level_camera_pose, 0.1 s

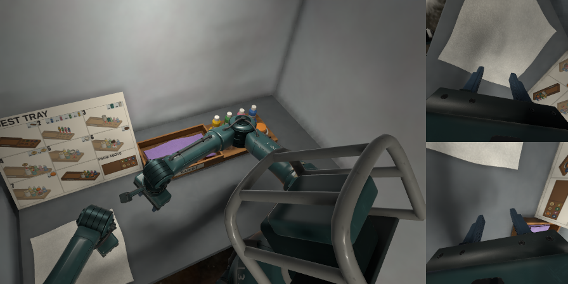R -138 812 463, -22 96 17, -72 -28 64, 56. L -258 812 326, -22 96 17, -72 -28 64, 56. Base. Camera 903, 6 74 67, 100 -8 0
R466703366478596517428472564056 L436703332478596517428472564056 B500500500

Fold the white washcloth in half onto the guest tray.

R460704359483598514433478571056 L427704328483598514433479571056
